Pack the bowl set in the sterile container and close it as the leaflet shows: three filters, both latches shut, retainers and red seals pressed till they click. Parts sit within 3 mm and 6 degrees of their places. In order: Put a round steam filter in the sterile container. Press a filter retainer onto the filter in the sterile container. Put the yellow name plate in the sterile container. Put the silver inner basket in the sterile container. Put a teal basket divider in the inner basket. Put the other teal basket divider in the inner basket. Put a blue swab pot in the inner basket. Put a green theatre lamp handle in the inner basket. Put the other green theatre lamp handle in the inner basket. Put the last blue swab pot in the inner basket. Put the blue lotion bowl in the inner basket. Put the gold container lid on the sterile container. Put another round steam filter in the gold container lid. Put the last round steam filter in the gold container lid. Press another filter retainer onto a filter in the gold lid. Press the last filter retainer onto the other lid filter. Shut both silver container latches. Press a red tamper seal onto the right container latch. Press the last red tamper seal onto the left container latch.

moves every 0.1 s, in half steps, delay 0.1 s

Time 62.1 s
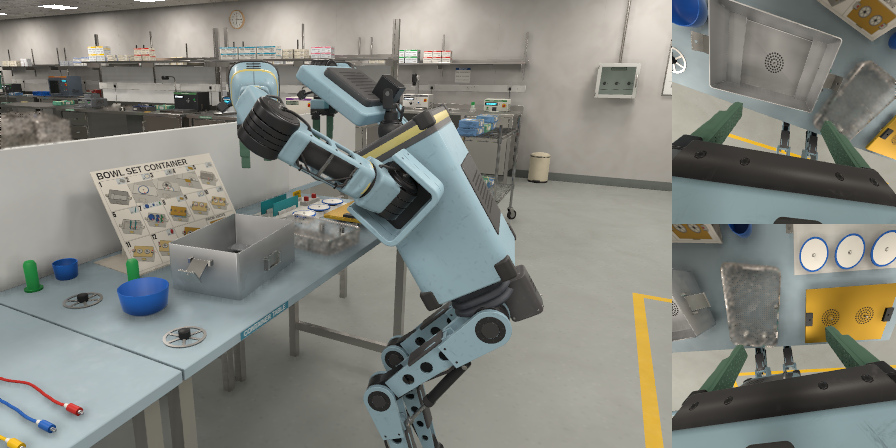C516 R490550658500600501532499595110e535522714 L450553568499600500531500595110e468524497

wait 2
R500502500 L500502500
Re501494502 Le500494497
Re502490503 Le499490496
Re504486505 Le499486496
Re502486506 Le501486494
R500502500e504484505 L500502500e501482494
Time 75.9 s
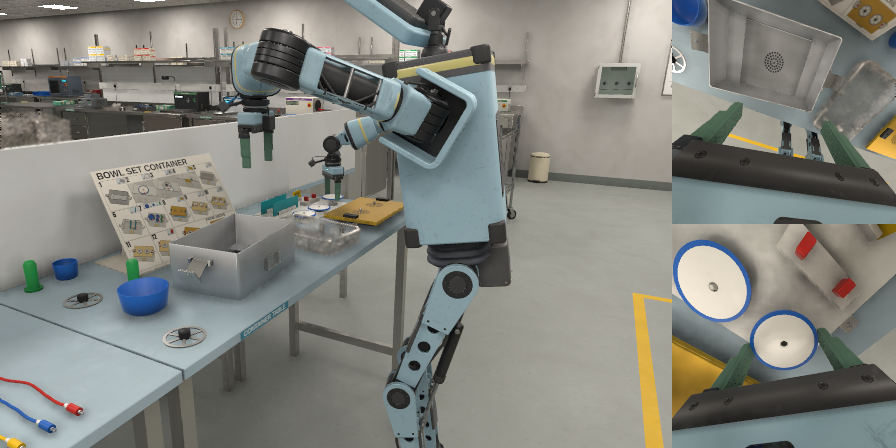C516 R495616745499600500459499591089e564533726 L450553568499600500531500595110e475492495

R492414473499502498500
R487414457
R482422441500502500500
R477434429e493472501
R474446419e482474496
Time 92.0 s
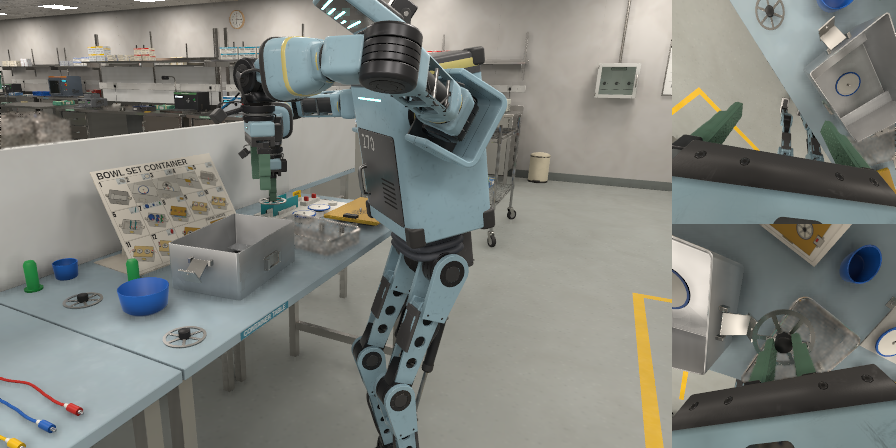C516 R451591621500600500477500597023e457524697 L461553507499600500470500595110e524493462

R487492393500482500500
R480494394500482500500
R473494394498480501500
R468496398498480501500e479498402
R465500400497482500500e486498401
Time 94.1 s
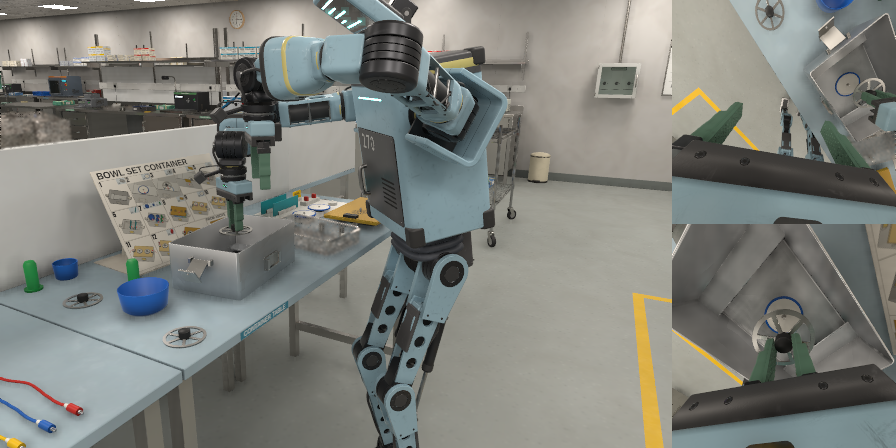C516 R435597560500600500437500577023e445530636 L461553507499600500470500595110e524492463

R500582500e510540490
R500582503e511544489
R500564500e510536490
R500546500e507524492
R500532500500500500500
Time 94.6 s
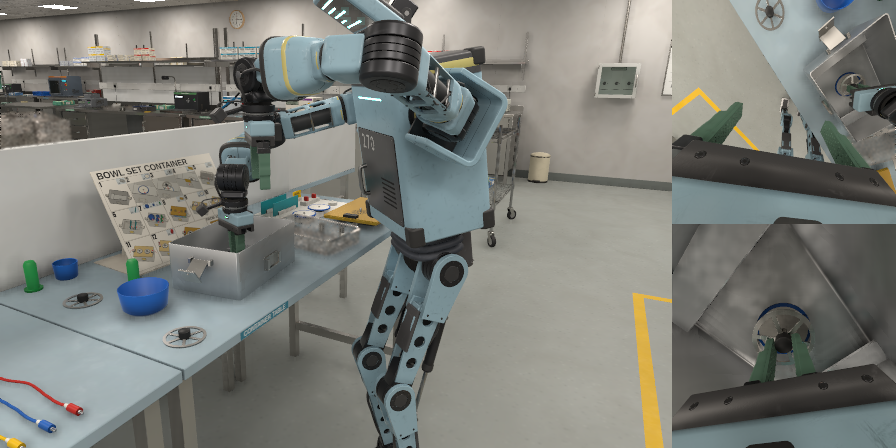C516 R435617560500600500437500577023e448540633 L461553507499600500470500595110e524492463

R498522501
R500518500
R502518499
R500512500
hold
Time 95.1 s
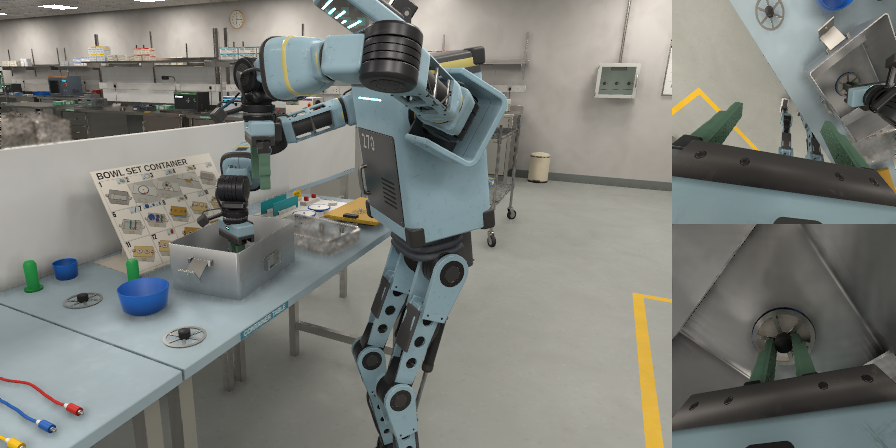C516 R435623560500600500437500577023e449543632 L461553507499600500470500595110e524492463

hold
hold
R501516502
R501522502
R501528502
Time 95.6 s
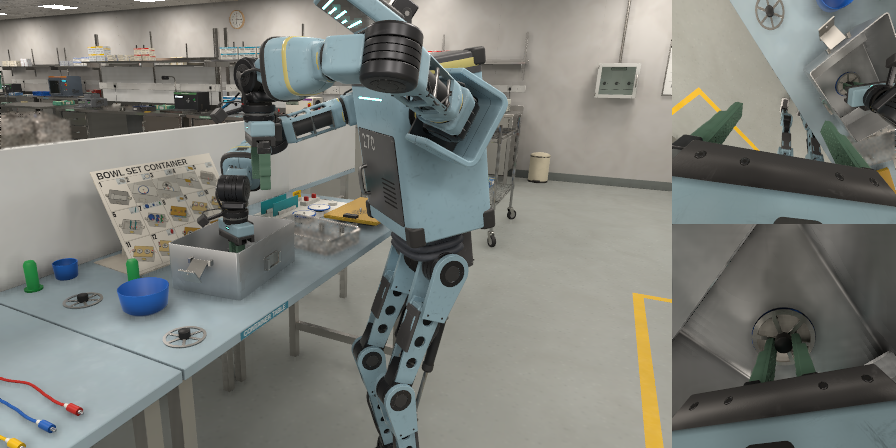C516 R435623560499600499437500577023e449543632 L461553507499600500470500595110e524493463

R501532502
hold
hold
R501520502
R501510502
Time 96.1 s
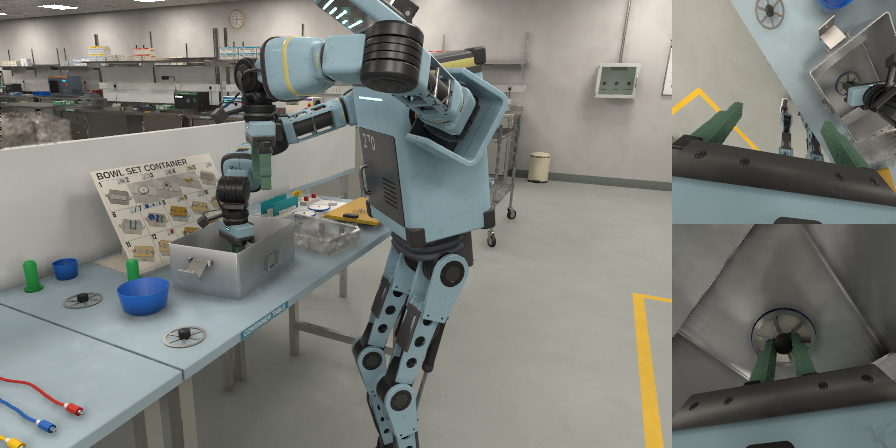C516 R435624560499600499437500577023e449544632 L461554507499600500470500595110e524493463

R500502500
R500496500
R500494500
hold
hold
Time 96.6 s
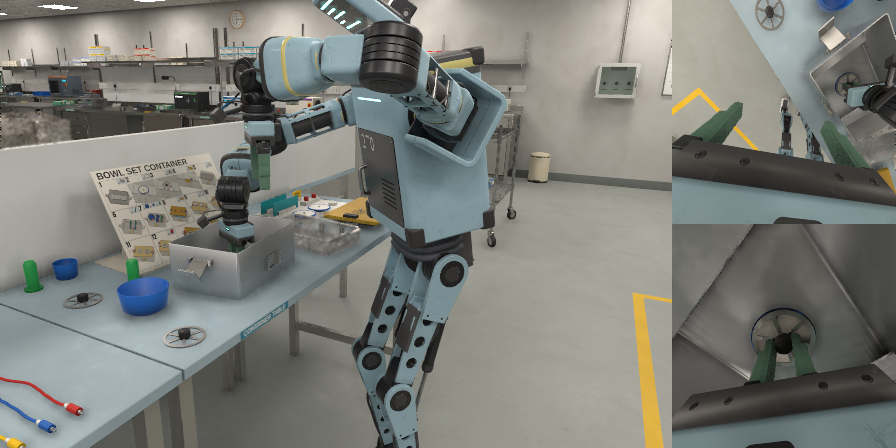C516 R435624560500600499437500577023e449544632 L461553507499600500470500595110e524493462

hold
R500494500500500500519
hold
hold
hold
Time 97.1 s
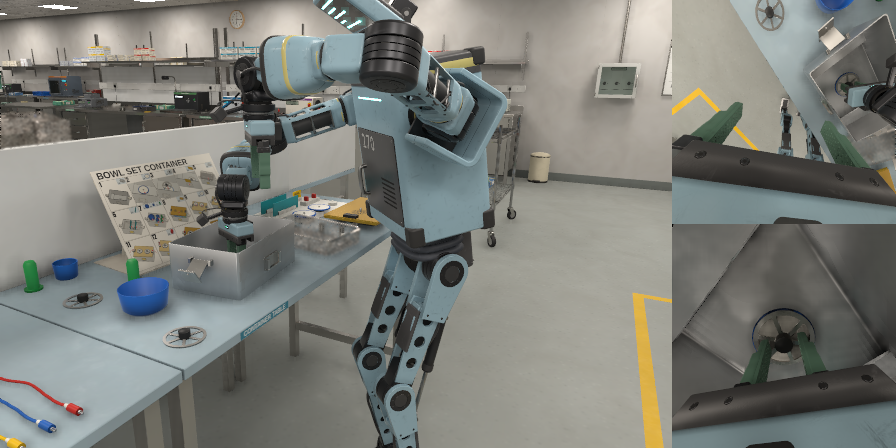C516 R435623560499600499437500577042e449543632 L461553507499600500470500595110e524492463

hold
hold
hold
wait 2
R500478500
R500452500
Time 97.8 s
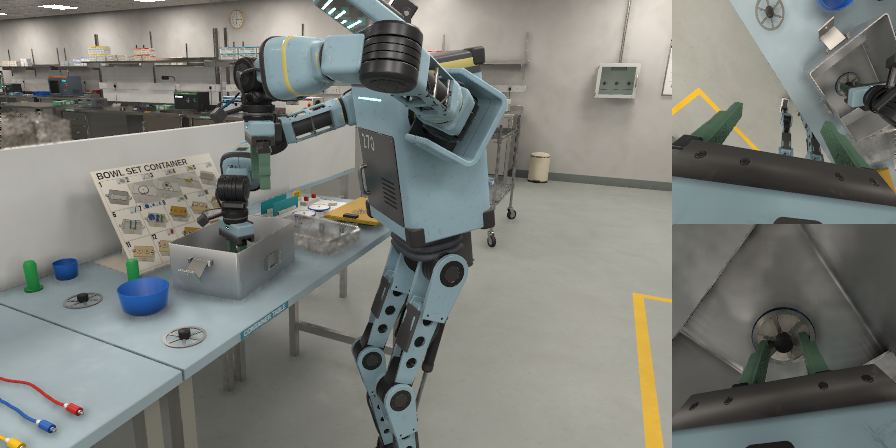C516 R435623560500600499437500577042e449544632 L461553507499600500470500595110e524492463

R500424500
R502412503e484448512
R501408514502508499500e484442522
R503416530502516499536
R507438563500522500500
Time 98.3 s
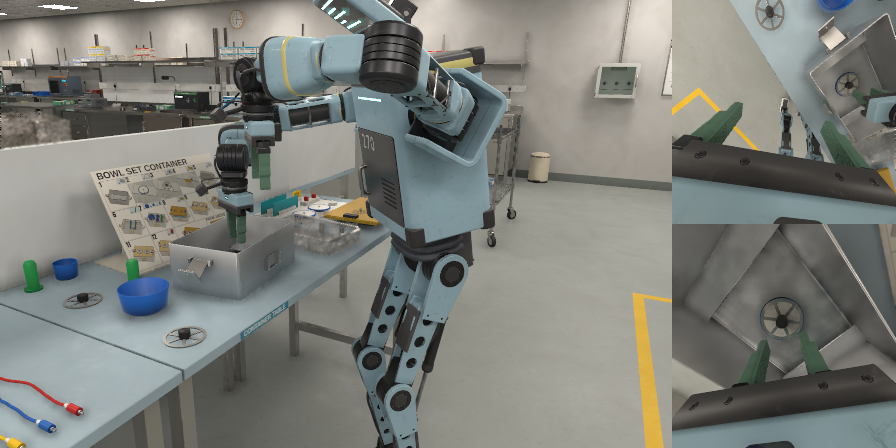C516 R435601562500600500440500580042e445532636 L461553507499600500470500595110e524492462

R510460591500524500500
R513478607502522499500
R512484610502520499500e505484608
R512488610500518500500e512484610
R514490609500518500500e521488608
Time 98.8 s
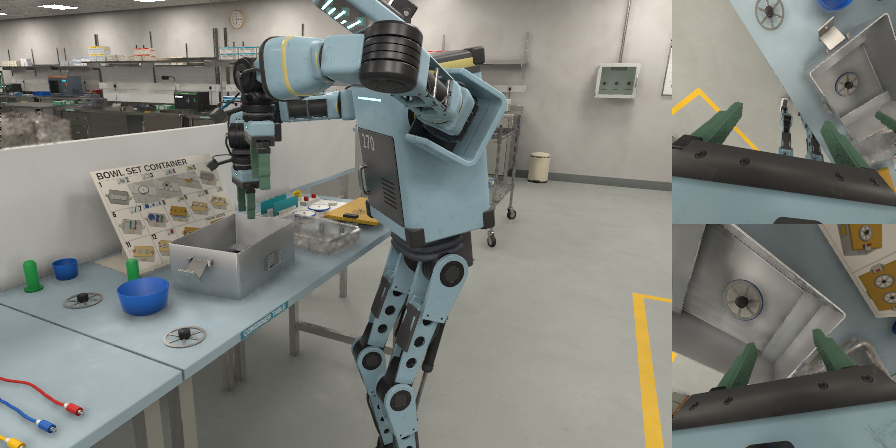C516 R438592587499600499457500590078e444526661 L461553507499600500470500595110e524492463

R514492611502516499500e530492606
R512492610502516499500e539490604
R514496611502516499500e547492605
R512496610502514499500e555494602
R512496610500514500500e562494599
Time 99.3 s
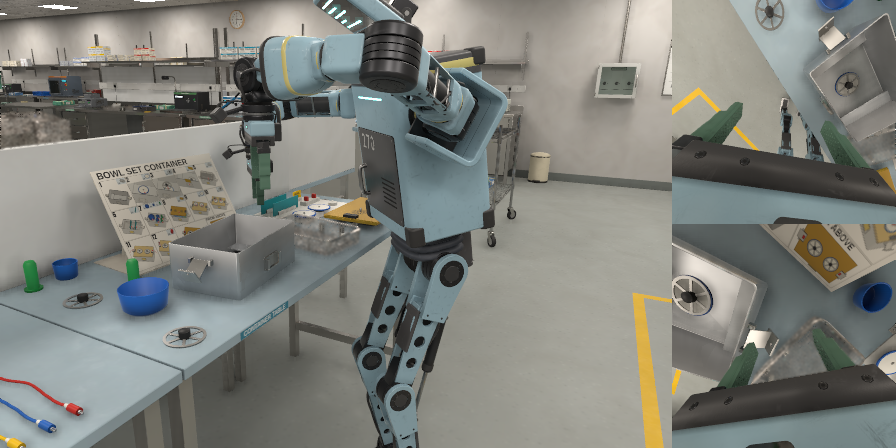C516 R442590620499600500472500596078e456523695 L461553507499600500470500595110e524492463

R512496610500516500500
R515498610502516499500
R512496610502514499500
R512500610502514499500
R514500611500514500500
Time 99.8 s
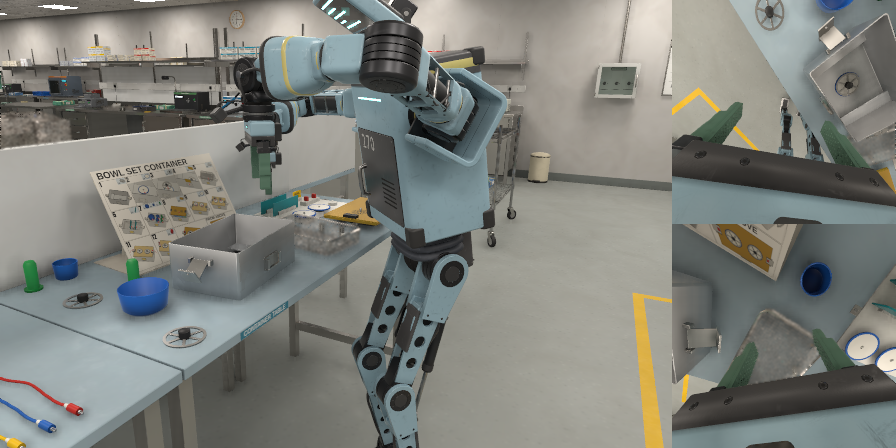C516 R445589646499600499484500599078e473522715 L461553507499600500470500595110e524492462

R514500611500514500500
R514500609502514499500
R513500607502514499500
R512500610500514500500
R512502610500514500500e591498525
